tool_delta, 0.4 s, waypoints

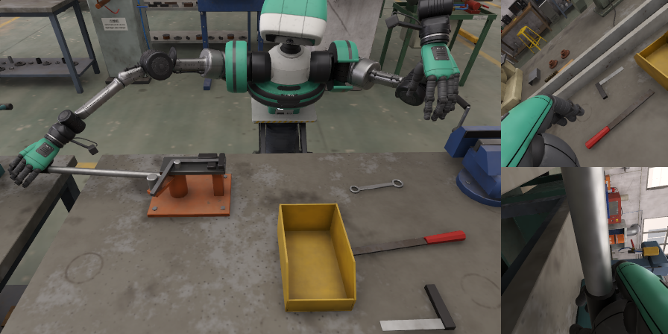R -688 657 734, -69 70 -17, 2 -21 -98, 21, tips 14 29 124, 21 65 125, 4 65 125, -12 65 122, -27 68 109. L 420 380 710, 0 100 -1, -2 1 100, 96, tips 15 12 123, 21 -106 124, 4 -106 125, -13 -107 122, -28 -104 102. Camera 707, 0 64 77, 100 0 0

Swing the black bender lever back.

R511518495507498502485t503512498i500499500m500500500r500500500l500499500 L500500500
